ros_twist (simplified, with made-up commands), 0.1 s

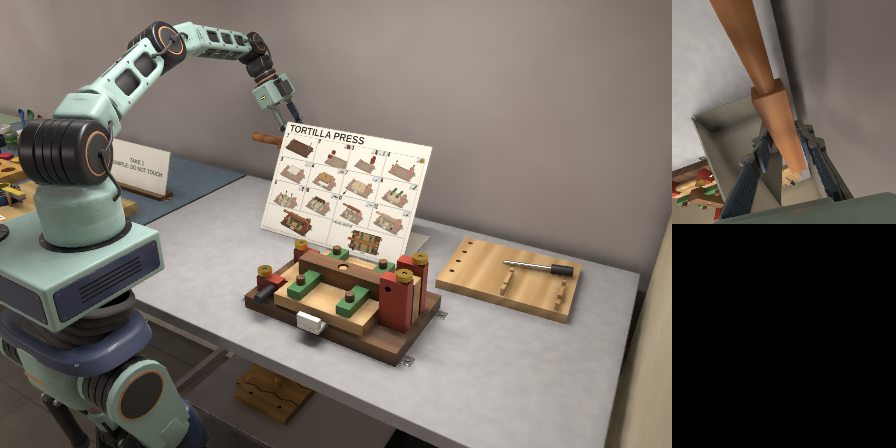R 727 27 1024, 10 -50 -86, 99 -1 12, 40. Base. Camera -453 -805 1500, 76 46 -45, 52 -85 0

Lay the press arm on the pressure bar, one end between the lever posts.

twist: {linear: {x: -0.004, y: -0.001, z: 0.195}, angular: {x: 0.00, y: 0.00, z: 0.00}}
gripper: {position: 0.031}
cmd_vel: {linear: {x: 0.000, y: 0.000}, angular: {z: 0.00}}
